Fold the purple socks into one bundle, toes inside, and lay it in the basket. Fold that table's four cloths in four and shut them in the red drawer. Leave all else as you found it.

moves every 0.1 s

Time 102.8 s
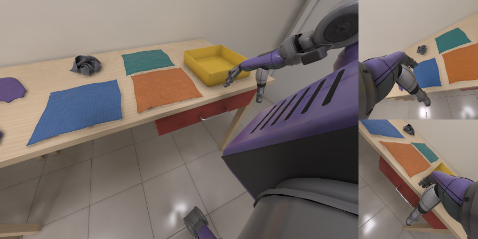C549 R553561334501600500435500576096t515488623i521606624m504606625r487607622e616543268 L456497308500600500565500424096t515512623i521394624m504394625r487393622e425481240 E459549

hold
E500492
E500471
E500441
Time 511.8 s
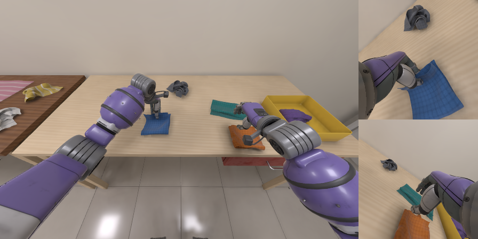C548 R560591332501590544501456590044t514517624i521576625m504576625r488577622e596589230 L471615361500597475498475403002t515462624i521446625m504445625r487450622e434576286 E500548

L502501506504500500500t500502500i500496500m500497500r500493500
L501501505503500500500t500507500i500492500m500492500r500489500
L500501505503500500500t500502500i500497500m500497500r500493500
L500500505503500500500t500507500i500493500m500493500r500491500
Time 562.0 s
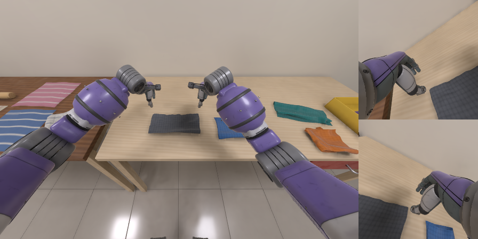C548 R526596368490599511516491598045t515516624i521577625m504577625r488578622e567579281 L465597371502600509501509400045t515483624i521423625m504423625r487422622e416567286 E500548

R500500500
hold
Lt500501500i500499500m500499500
R503500497501499500500 L501500498500503500500
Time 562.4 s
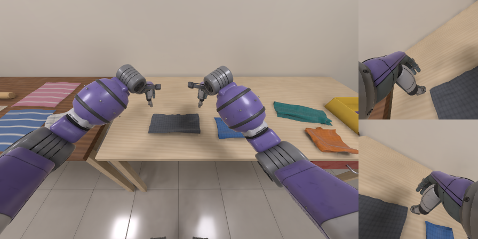C548 R526596368490599510516491598045t515516624i521577625m504577625r488578622e567579281 L465597371502600509501509400046t515483624i521423625m504423625r487422622e416567286 E500548

R506499494502498499500 L502500497500507500500t500503500i500498500m500498500r500498500e494496499
R509498490503498498500 L504500496500511501500
R511497488503498498500 L506500495500514501500t500503500i500497500m500497500r500497500
R512497487503498498500 L506501494499516500500
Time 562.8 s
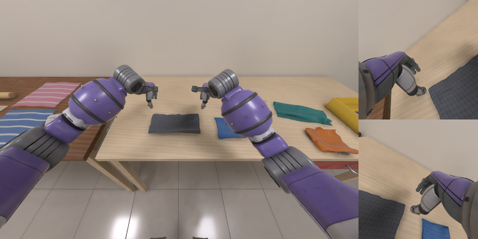C548 R530595364492599514513487598046t515516624i521577625m504577625r488578622e572581277 L467597369502600508486508401051t515486624i522420625m504420625r487420622e414566285 E500548

R513497487503498498500 L506501494499516500500t500502500i499498500m500497500r500497500
R513498487503497498500 L506501495500516500500t500502500i499498500
R512497487503497498500t500501500 L507501495500516501500t500503500i500498500m500498500r500498500
R512498487503498497500e518499489 L507502494499516501500i500498500r500498500
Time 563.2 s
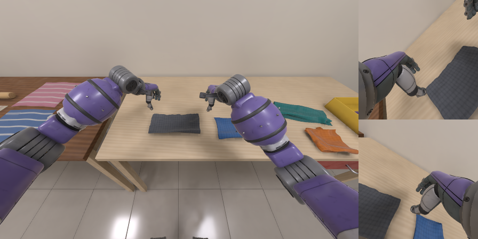C548 R535594358495598519509482598045t515517624i521577625m504577625r488578622e579583272 L470597366503600507462508408056t515489624i521418625m504417625r487417622e412565284 E500548

R512498488503498497500e518499489 L507502494499516500500t500502500i500498500m500498500r500498500
R512498488503497498500 L507502494500516500500t500502500i500497500m500497500r500497500
R512498488503497498500i500499500m500499500r500499500 L507502494500515501500
R512499488503497497500 L508502494499515501500t500503500i500497500m500497500r500497500
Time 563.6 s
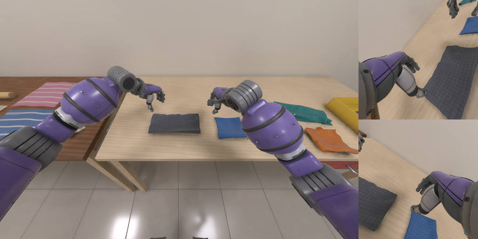C548 R541593353498597523504477597045t515517624i521577625m504577625r488577622e586582266 L473598364503600506442507419061t515491624i521415625m504415625r487414622e411564284 E500548

R511499488503498498500 L509502494499516500500i500499500
R512498488503499499500 L509503493499516500500t500503500i500497500m500497500r500497500
R512499488503499499500 L509503493499516501500i500499500m500499500r500499500
R512499489503499499500 L510503492500516501500t500504500i500497500m500497500r500497500
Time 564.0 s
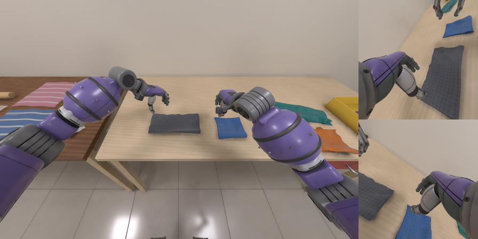C548 R545592349500596527501473596044t515517624i521576625m504576625r488577622e592582259 L476599361504600503426505433067t515494624i521412625m504412625r487411622e413564286 E500548

R511499490503500500500 L511504492500516500500t500502500m500499500r500499500
R511499490503500500500 L511505492499516501500t500504500i500496500m500496500r500496500
R511499491503500500500 L512505492499516501500t500501500i500498500m500498500r500498500
R511499490503500500500 L512506492500516501500t500504500i500496500m500496500r500496500
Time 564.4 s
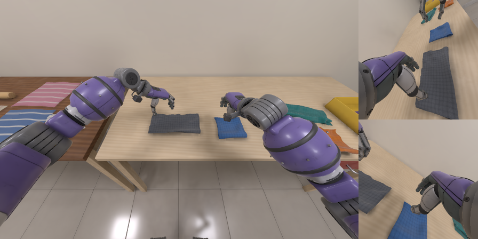C548 R550592344500595532501468595044t515517624i521576625m504576625r488577622e597582253 L482601357503600502411504455074t515497624i521409625m504409625r487408622e416564287 E500548

R511500490504500500500 L512508492500516501500t500502500i500499500m500499500r500499500
R511500490504500500500 L511509493500515500500t500504500i500496500m500496500r500496500
R510499489503500500500 L510510493499515500500t500502500i500499500m500498500r500498500
R510500488503500500500 L509512494499516501500t500504500i500496500m500495500r500496500
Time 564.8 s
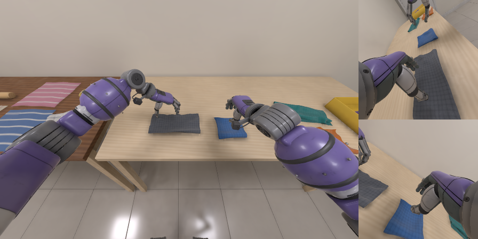C548 R555591339500593537501463593044t515517624i521576625m504576625r488577622e602580245 L486605354503600501403503477081t515501624i521405625m504405625r487405622e421565289 E500548

R510500487503500500500 L509513496500516501500t500502500i500498500m500498500r500499499
R510501485504500500500 L507518498500513501500t500503500i500496500m500497500r500497499e514499506
R509500484504501500500 L505523498500510501500i500498500
R507500486503500500500 L503523499500507501500t501502500r500497500
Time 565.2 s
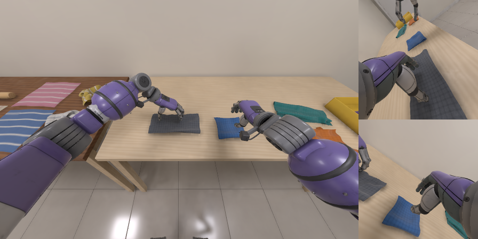C548 R558591334500591542501458591044t515517624i521576625m504576625r488577622e607578236 L489611352502600500400502495087t514504624i521402625m503402625r487402621e427565292 E500548

R505500489 L501521500500504501500m501499500
R503501494501500500500e505494493 L501511501500502500500
L500505500
hold
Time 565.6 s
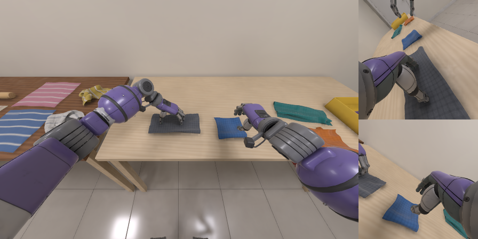C548 R560591330500590545501456590044t515517624i521576625m504576625r488577622e609576231 L490618352501600500400501501090t515506624i521401625m504401625r487400621e430567292 E500548

hold
hold
L500501500
L500502500
L500503500
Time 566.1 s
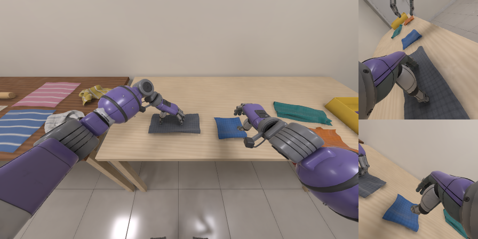C548 R560591330500590544501456590044t515517624i521576625m504576625r488577622e609576232 L490619352501600500400501501090t515506624i521401625m504401625r487400621e430567292 E500548

L500503500
L500503500
L500502500
L500503500
hold
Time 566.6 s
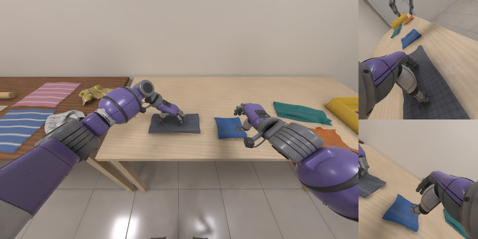C548 R560591330500590544501456590044t515517624i521576625m504576625r488577622e609576232 L490620352501600500400501501090t515506624i521401625m505401625r487400621e430567292 E500548

Lt499499501m499499501
hold
hold
hold
hold
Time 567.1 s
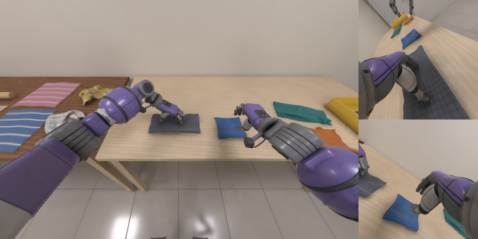C548 R560591330500590544501456590044t515517624i521576625m504576625r488577622e609576232 L490619352501600500400501501090t515506625i521401625m504401626r487400621e430567292 E500548

L498503499500498500500
L497503499500495500500
L496503498499491500500
L494503497499489500500
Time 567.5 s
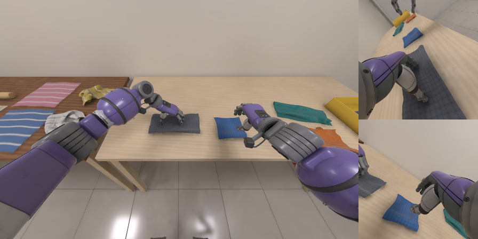C548 R560591330500590544501456590044t515517624i521576625m504576625r488577622e609576232 L489619352501600500400501494090t513505625i521401625m504400626r487400621e428568290 E500548

L494503496500488500500t502498501i500503501r500505500
L494503496500488500500t502494501i500505501m500503500r500506500
L494503496499488500500t502491502i500506501
L494504496499488500500m500503500
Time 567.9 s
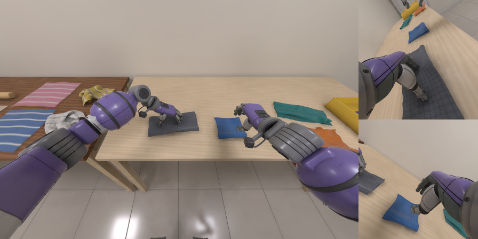C548 R560591330500590544501456590044t515517624i521576625m504576625r488577622e609576232 L487619351501600500403501477083t512501626i521405626m504401625r487405621e422570287 E500548

L495504496500488499500
L495504495500488499500
L495504494499488499500t504498500
L495504494499487499500t504501500
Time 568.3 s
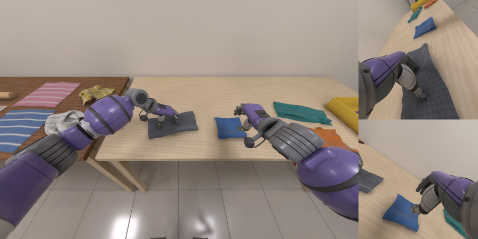C548 R560591330500590544501456590044t515517624i521576625m504576625r488577622e609576232 L485619349501600501408501461076t511496626i521407626m504403625r487406621e417572283 E500548

L495504494499488499500i500499500r500501500
L495503494500488500500t504504500
L494503495500488500500t504505499i500498499m500499500
L495504494500488499500t503505499
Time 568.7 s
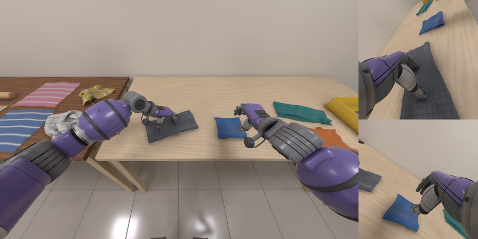C548 R560591330500590544501456590044t515517624i521576625m504576625r488577622e609576232 L483619347500600501416501446079t512498626i521406626m504402625r487406621e413573280 E500548

L495504494500488499500t503505499
L495503494499488499500r500502500
L495503494499488500500
L495504494500488500500
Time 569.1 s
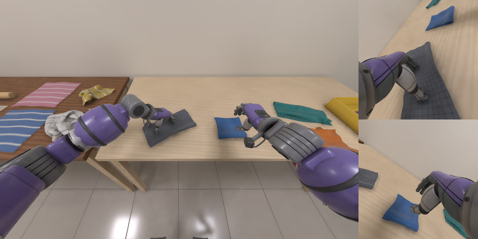C548 R560591330500590544501456590044t515517624i521576625m504576625r488577622e609576232 L482619345501600500427501432083t513501625i521405625m504402625r487408621e411575277 E500548

L495504494500488500500i500499500
L495503494500488500500t502503499
L495504494500488500500
L495504493500487499500
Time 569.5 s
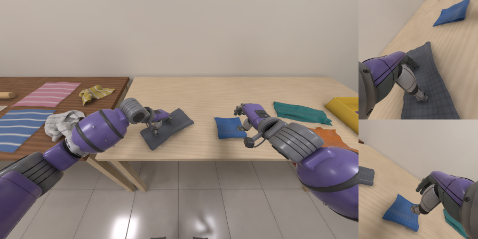C548 R560591330500590544501456590044t515517624i521576625m504576625r488577622e609576232 L480619343500600501439501420083t513502625i521404625m504402625r487408621e409577273 E500548

L495503493499487499500i500501500m500501500
L495503493499488500500t502502500r500501500
L496504493500488500500
L496504493500488500500t501501500
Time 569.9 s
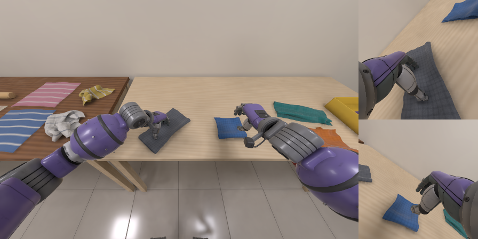C548 R560591330500590544501456590044t515517624i521576625m504576625r488577622e609576232 L478619341501600501452501412083t514502625i521405625m504402625r487409621e409579270 E500548

L496504492500488500500
L496504491500488500500
L496504491499488500500
L496504490499488500500
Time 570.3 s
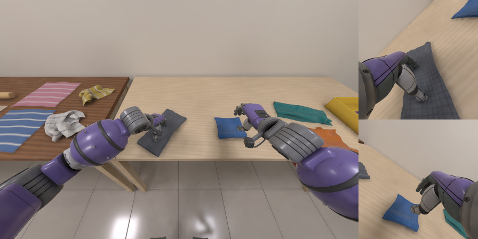C548 R560591330500590544501456590044t515517624i521576625m504576625r488577622e609576232 L476619338501600501470501405083t513501625i521405625m504402625r487409621e410582268 E500548

L496504489500488500500
L496504489500488500500
L496504487500489500500
L497503485500491501500
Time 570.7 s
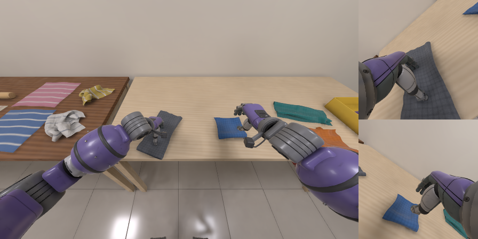C548 R560591330500590544501456590044t515517624i521576625m504576625r488577622e609576232 L475619333501600501486501401082t513501625i521405625m504402625r487409621e410585265 E500548

L497504482500492501500
L498504481500493500500
L498503483499494500500
L498503487499496500500
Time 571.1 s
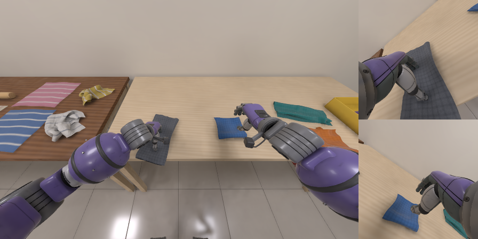C548 R560591330500590544501456590044t515517624i521576625m504576625r488577622e609576232 L474619327500600501496501400082t514501625i521405625m504402625r487409621e410587261 E500548

L499504493500497500500
hold
hold
hold
L499503498
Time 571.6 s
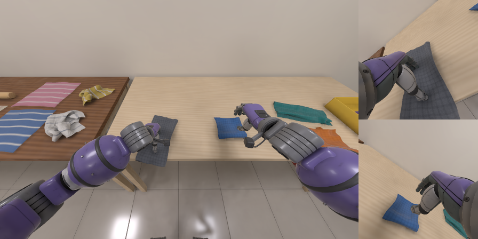C548 R560591330500590544501456590044t515517624i521576625m504576625r488577622e609576232 L474620325500600501499501400083t514501625i521405625m504402625r487409621e410588260 E500548

L499503497500498500500
L500503497500496500500
L500503496500494501500
L501504496500493501500
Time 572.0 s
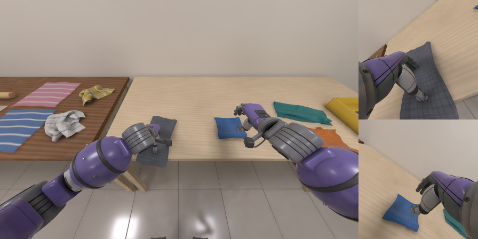C548 R560591330500590544501456590044t515517624i521576625m504576625r488577622e609576232 L474619324500600501505501400083t513501625i521405625m504402625r487409621e411589260 E500548

L501503496500493500500
L500503496500493500500
L501503495500492500500
L501503495499493500500
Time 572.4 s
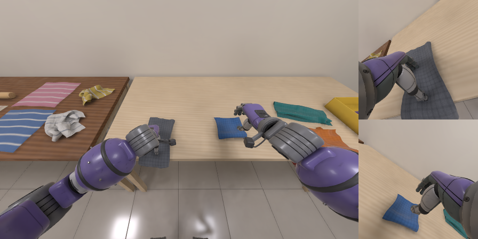C548 R560591330500590544501456590044t515517624i521576625m504576625r488577622e609576232 L474619322500600501516501401083t513502625i521405625m504402625r487409621e414591260 E500548

L501503497500495500500
L500503498500497500500
hold
hold
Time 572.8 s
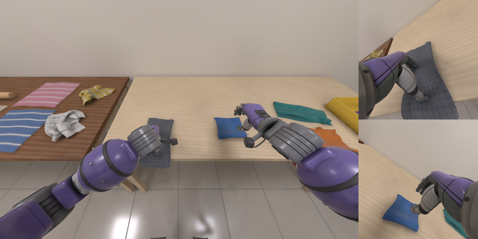C548 R560591330500590544501456590044t515517624i521576625m504576625r488577622e609576232 L474619322500600501519501402083t513502625i521405625m504402625r487409621e416592259 E500548

hold
hold
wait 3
L500495498502500501500
L501486497506501501500r500499500
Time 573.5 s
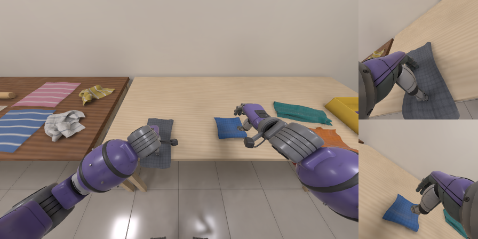C548 R560591330500590544501456590044t515517624i521576625m504576625r488577622e609576231 L474619322499600502519502402083t514502625i521405625m504403625r487409621e416592259 E500548

L501476495510503502500i500499500m500501500r500496500
L501472492512504502500t501499500i500501500m500503500
L501479489513504502500t500498500i500502500m500501500
L502491487514504502500t500493501i500505500m500502500r500501500
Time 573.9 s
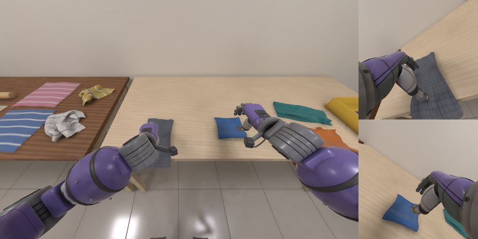C548 R560591330500590544501456590044t515517624i521576625m504576625r488577622e609576232 L475608319497598521513522403080t515501625i521407625m504404625r487405621e413591258 E500548

L502498481515504502500t500497500i500501500m500503500e486500481
L501501475516503502500i500501500m500502500r500503500e484500476
L500503470515503502500t500502499i500501500m500502500
L499503469515504501500t500498500i500503500m500504500r500503500
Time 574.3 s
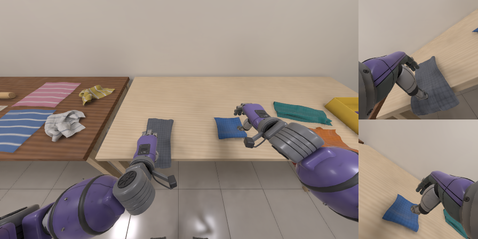C548 R560591330500590544501456590044t515517624i521576625m504576625r488577622e609576232 L475608308497590543507543410076t515499625i521409625m504407625r487408621e407591248 E500548

L499503470516504501500t500501500i500501500m500501500
L500504473516503501500t500495500i500503500m500501500r500503500
L500506479516503501500t500499500i500502500m500502500e491497478
L500509484516502501500t500497500i500504500m500505500r500504500e493497485
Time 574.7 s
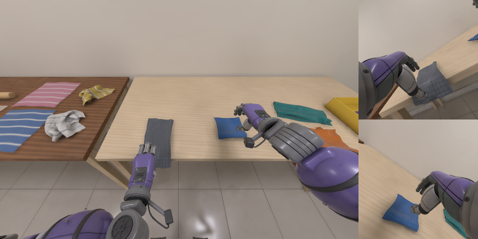C548 R560591330500590544501456590044t515517624i521576625m504576625r488577622e609576232 L474610298499577564502564423070t515496625i521412625m504410625r487411621e401590236 E500548

L500514487516501501500t500497500m500505500
L500519489516501501500i500503500m500505500r500503500
R500500500 L500523491515502501500t500497500i500502500
L500526492515502500500t500497500i500503500m500503500r500503500
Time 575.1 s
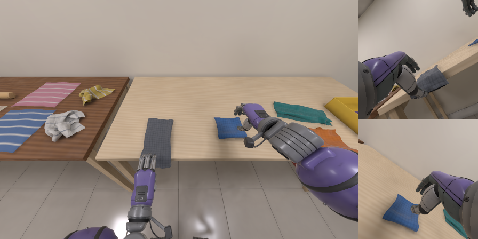C548 R560591330500590544501456590044t515517624i521576625m504576625r488577622e609576232 L474618294500560580500580440062t515493625i521415625m504416625r487415621e401591230 E500548

L501527497516501500500t500496500r500502500
L501525503514501500500t500498500r500502500
L500518514510501500500t500494500i500504500m500503500
L499512522507500500500t500501500i500501500m500501500
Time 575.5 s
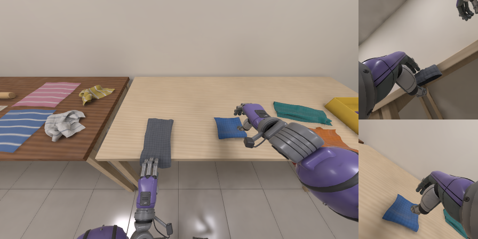C548 R560591330500590544501456590044t515517624i521576625m504576625r488577622e609576232 L475626298501544590500590456054t515488625i521419625m504418625r487417621e407595231 E500548

L500505522t500496500i500503500m500502500
L500502517501500500500t500501500i500498500m500499500
L500500510
Li500498500
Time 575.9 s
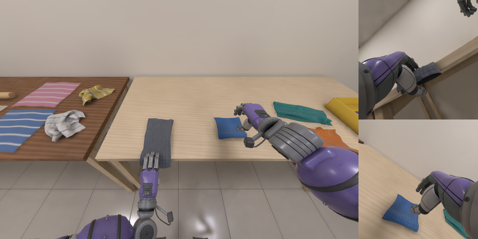C548 R560591330500590544501456590044t515517624i521576625m504576625r488577622e609576232 L475627304501542591500591458055t515488625i521418625m504418625r487417621e409596234 E500548

hold
hold
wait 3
L499498503e498498505
L499497506499500501500t500499500i500501500m500501500r500501500
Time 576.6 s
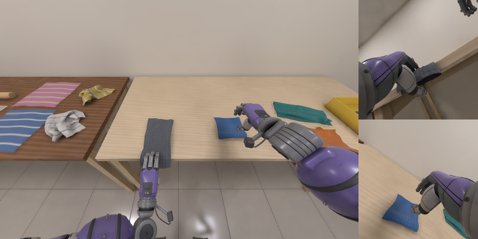C548 R560591330500590544501456590044t515517624i521576625m504576625r488577622e609576232 L475627304501542591500591458056t515489625i521418625m504418625r487417621e409596235 E500548

L500496507t500496500i500502500
L500496504t500498500m500502500r500502500
L500497500r500503500
L500498497t500494499i500504499m500503499r500507500
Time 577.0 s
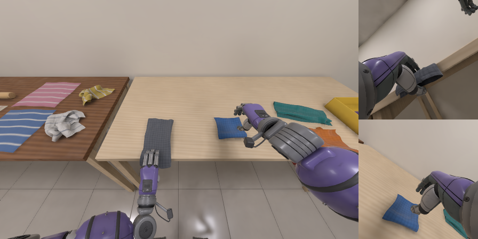C548 R560591330500590544501456590044t515517624i521576625m504576625r488577622e609576232 L475625306501543590499590457052t515486625i521420625m504420625r487420621e408595236 E500548

L500498495t500496500i500505500m500505500r500504500
L500497494t500497500i500502500m500502500r500505500
L500497494i500501500m500501500r500502500
L500497496t500496500i500505500m500505500r500505500
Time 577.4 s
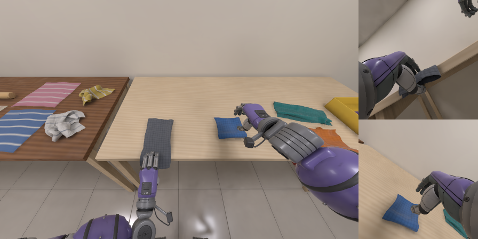C548 R560591330500590544501456590044t515517624i521576625m504576625r488577622e609576232 L475624304501543590499590457044t515482625i521423625m504423625r487425621e407595235 E500548

L500497497m500505500
L500497497t500495500i500504500m500505500r500505500
L500497498t500495500i500504500m500505500
L500497498t500498499i500501500m500501500r500504500
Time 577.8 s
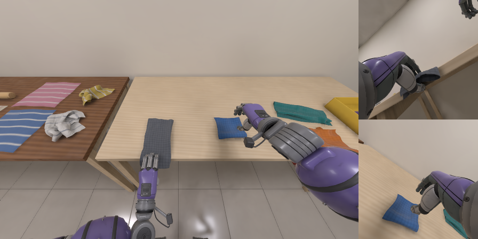C548 R560591330500590544501456590044t515517624i521576625m504576625r488577622e609576232 L475623303501543590499590457032t515476625i521430625m504430625r487431621e407594234 E500548

L500497498t500494499i500504500m500502500r500504500
L500497498t500496500i500504500m500504500r500504500
L500497499i500504500r500503500
L500497499t500497500i500504500m500505500r500504500
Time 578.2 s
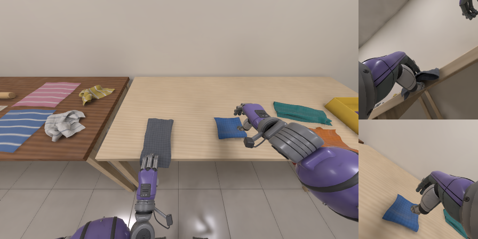C548 R560591330500590544501456590044t515517624i521576625m504576625r488577622e609576232 L475622302501543590499590457024t515472624i521433625m504433625r487435621e406594234 E500548

L500498498t500496500i500504500m500505500
L500498498i500505500m500505500r500505500
Lt500497500i500505500m500505500
L500499499t500496500i500504500
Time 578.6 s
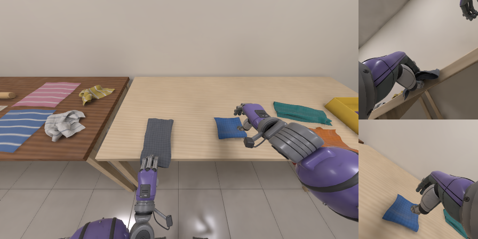C548 R560591330500590544501456590044t515517624i521576625m504576625r488577622e609576232 L475621301501543590499590457013t516468624i521440625m504440625r487441621e406594233 E500548

Li500504500m500504500r500502500
Lt499496500
Lt500498499m500501499r500505500
Lt500493498i500504499m500502499r500506500
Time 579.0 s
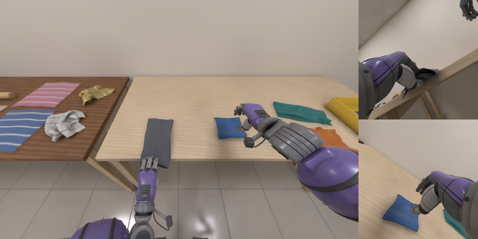C548 R560591330500590544501456590044t515517624i521576625m504576625r488577622e609576232 L475621301501543590499590457006t515464624i521443625m504443625r487444622e406594233 E500548

Lt501491497i500506498m500503499
hold
hold
Lr500501500
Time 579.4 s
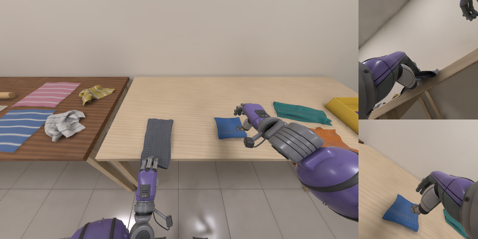C548 R560591330500590544501456590044t515517624i521576625m504576625r488577622e609576232 L475621301501543590499590457000t516460623i521445625m504445624r487448622e406594233 E500548

hold
hold
L500495500499500500500
L500490501497500499500t500496499
L500484503494501499500
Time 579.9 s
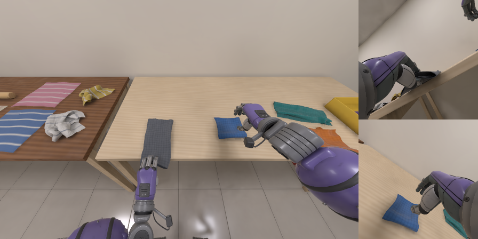C548 R560591330500590544501456590044t515517624i521576625m504576625r488577622e609576232 L475618301501546589500589454000t516460623i521445625m504445624r487448622e405593233 E500548

L500480506492501500500
L500478509490500500500
L500478511489500500500t500497499i500503499r500501500e492493510
L500478514488500500500
